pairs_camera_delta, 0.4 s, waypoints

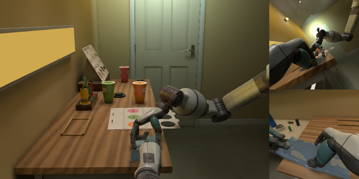R 45 230 1072, -2 94 -35, -100 -1 3, 46, tips 23 12 153, 21 103 155, 9 55 93. L 56 256 933, 1 40 92, 1 92 -40, 0, tips 21 -50 154, 24 -68 156, 9 -54 82. Base. Camera 1359, -1 -97 -25

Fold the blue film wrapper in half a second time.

R: position x=+0 y=+5 z=+0 rotation rx=+0.6 ry=-1.0 rz=+0.3 grip=+3 thumb thumb_x=-3 thumb_y=-3 thumb_z=+0 index index_x=+0 index_y=+0 index_z=+0 middle middle_x=+0 middle_y=+0 middle_z=-1 | L: position x=+0 y=-11 z=+3 rotation rx=-1.2 ry=-0.1 rz=-1.4 thumb thumb_x=+1 thumb_y=-14 thumb_z=-5 index index_x=+2 index_y=+15 index_z=-5 middle middle_x=+0 middle_y=-2 middle_z=-3 | base forward=+0 left=+0 turn_left=+0.0
